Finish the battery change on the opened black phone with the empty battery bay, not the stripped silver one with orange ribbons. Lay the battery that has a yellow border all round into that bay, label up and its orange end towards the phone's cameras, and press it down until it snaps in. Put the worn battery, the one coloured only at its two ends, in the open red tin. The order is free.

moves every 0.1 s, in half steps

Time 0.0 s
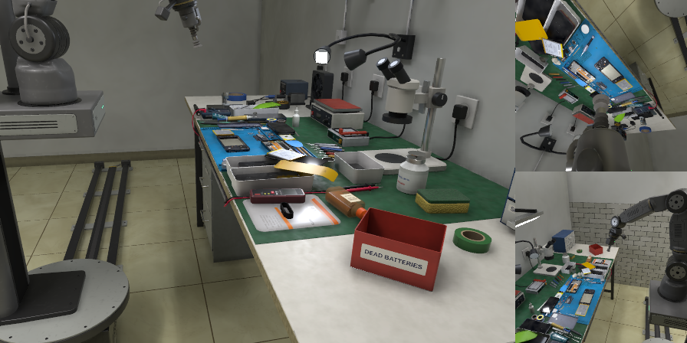C521 R461515521526595516406521525040e370432526

hold
R502504504499496498500
R503508510497492495500
R505516520492484488500
R509526531487472480500
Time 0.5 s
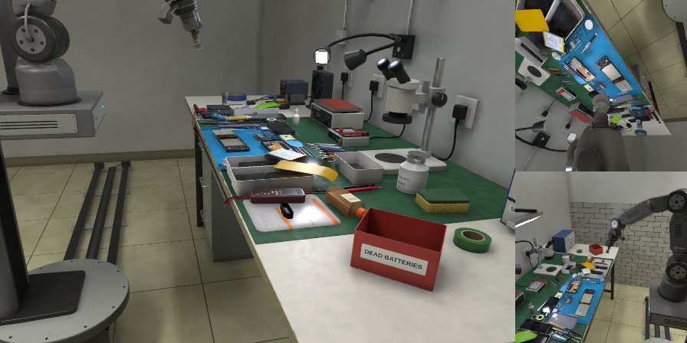C521 R462518524531594515405528515040e370431526

R512534541482464473500
R513538547480460470500
R514542549479458468500
R515542551477458469500
R513536543480466474500
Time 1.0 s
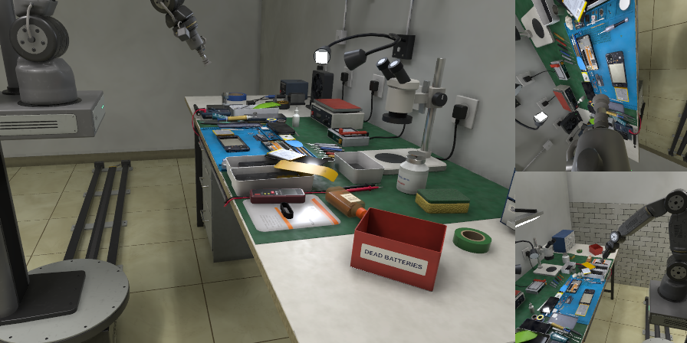C521 R466529537551585513419552473040e372432528

R509526531486476480500
R506520524489482483500
R505518522490482485500
R506520521486482487500
R508526529482476487500
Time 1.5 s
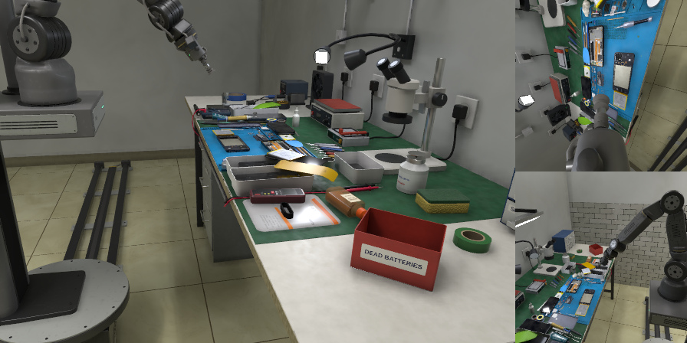C521 R467534543560579513433558455040e377433526

R510532542478468484500
R510536551478462487500
R508542561473458496500
R507542557473460505500
R502534544477468512500
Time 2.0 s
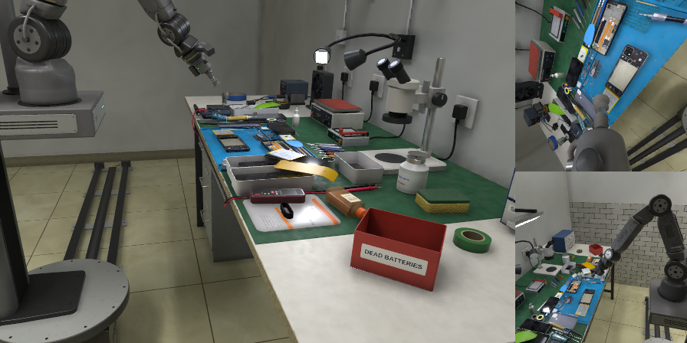C521 R470546558558580516460546421040e390438527

R498526532482474514500
R499522534483476515500
R501526538481472521500
R499530547479464524500
R499536547477462525500
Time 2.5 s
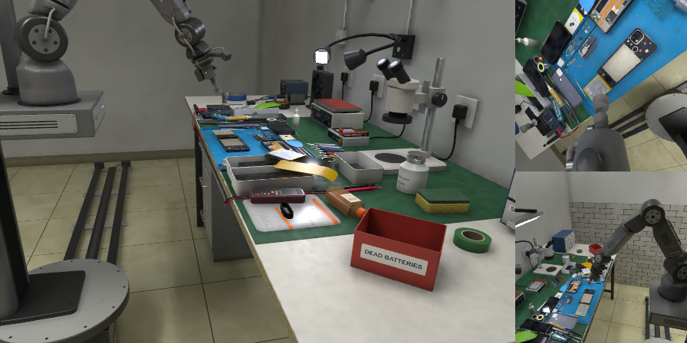C521 R470554569538592515479524405040e392443550

R500538549475460526500
R499538552476458528500
R499538552479456529500
R499536547482458527500
R498532544484462526500
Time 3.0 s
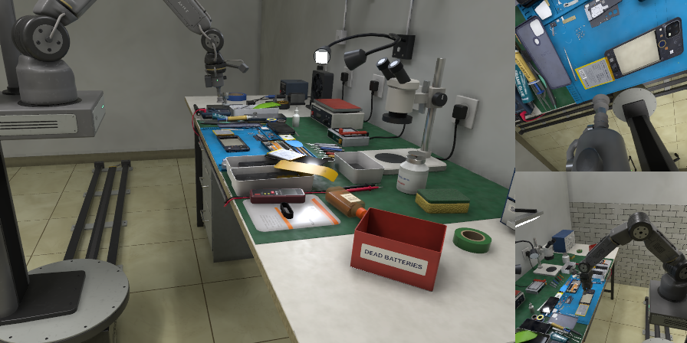C521 R469563581511599505512504401040e400455565

R498524532488472520500
R499516521495482512500
R498508510498492505500
hold
R501500502500500500500
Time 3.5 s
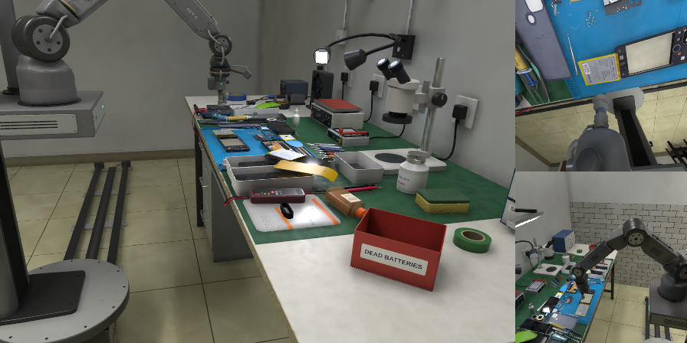C521 R469567586500600500527500404040e404461569

hold
hold
R502508499500500500460
R503520501497500499500
R505540502495500498500
R505558502493502499500
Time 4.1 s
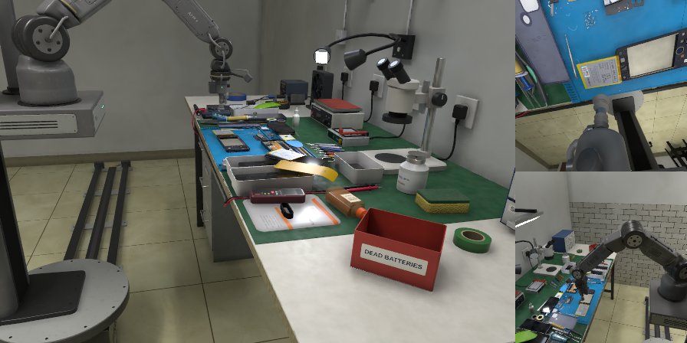C521 R470571586500600498527498404000e406464571

R505568502493502499500
R506570504492502497500
R505562502
R504548500497500499500
R502532499
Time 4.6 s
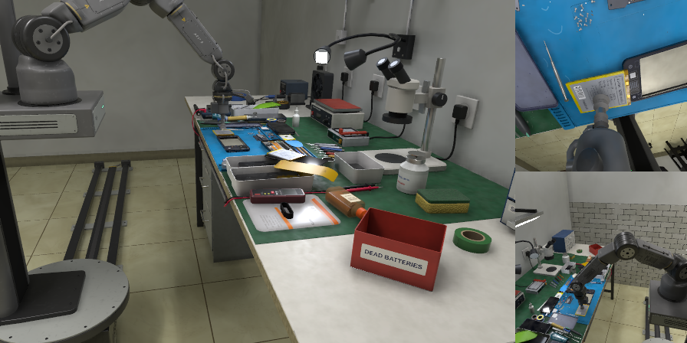C521 R471588587501600492525492404000e411477576

R500520500
R500510500
hold
hold
R500492500
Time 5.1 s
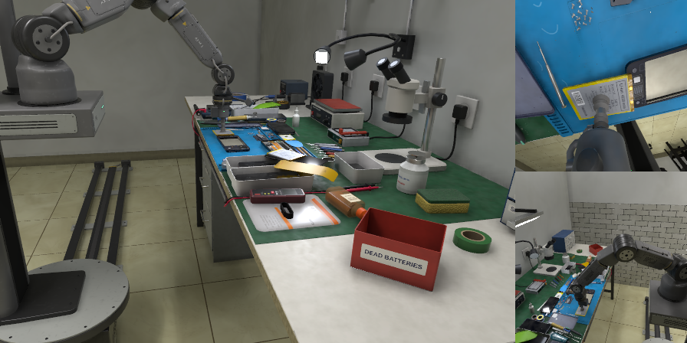C521 R471591587501600492526492404000e412478577

R502480495
R508466476503498501500
R516462456505496502500
R525476434508496503500
R530494418508496503500
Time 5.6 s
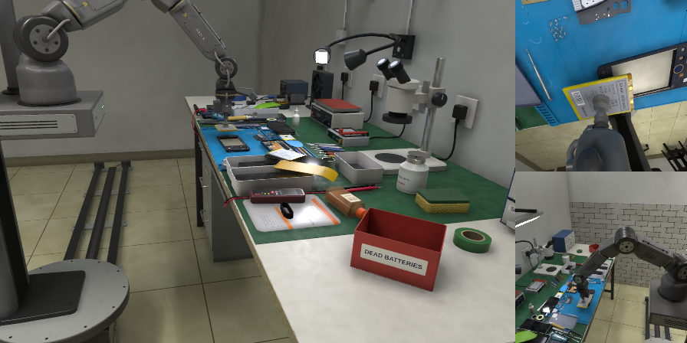C521 R475584575500600497528497404000e414472569

R530504418507496501500
R525506429504496500500
R517508449
R511508470
R504504487
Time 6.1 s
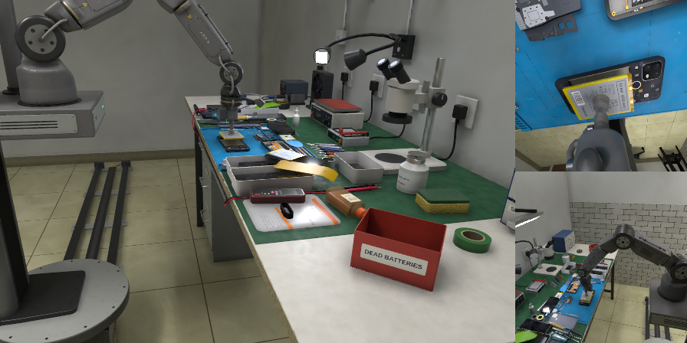C521 R481586561500600499530499405000e421472558

hold
R500498500
hold
hold
R500500500502500499500
hold
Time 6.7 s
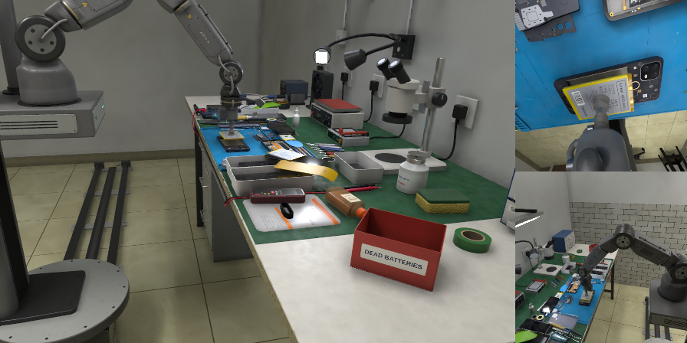C521 R481586561500600500530500405000e421472558

hold
hold
R500508500
R502518499
R502520499
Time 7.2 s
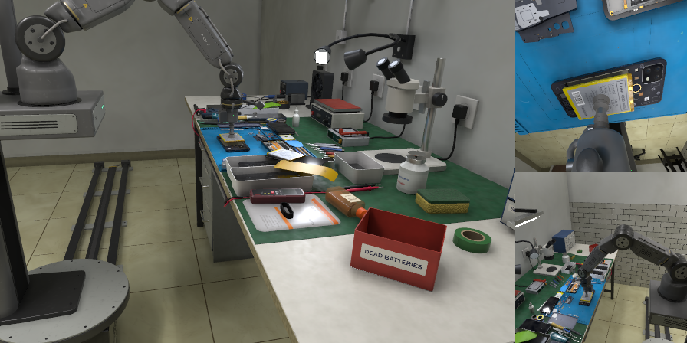C521 R481588560500600500530500405000e422473557

R500518500
R501514502
R501512502
R500514500
R497514499
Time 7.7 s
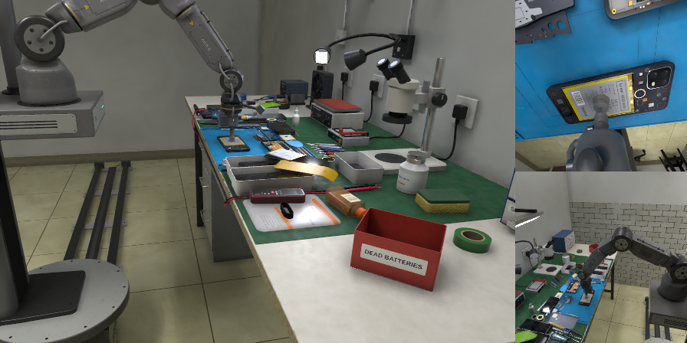C521 R481591561501600500530500405000e423476558

R497520499
R498522501
hold
hold
hold
R500512500499502503530
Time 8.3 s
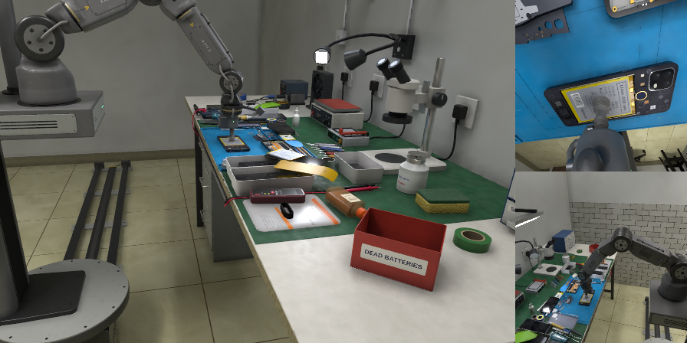C521 R481592561501600500530500405000e424477558

R500510500
R498504501500500500500
R498500501
R500488500
R500474500501500497500
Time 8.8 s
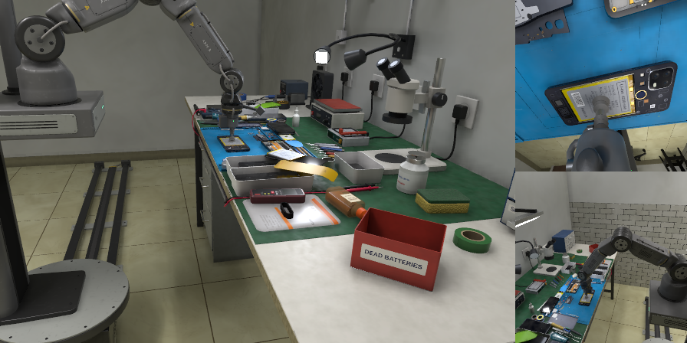C521 R481591561500600500530500405040e423476558

R505450502503500487500
R512430505507500474500
R518426509511500461500
R523428511514500453500
R524428512516500447500
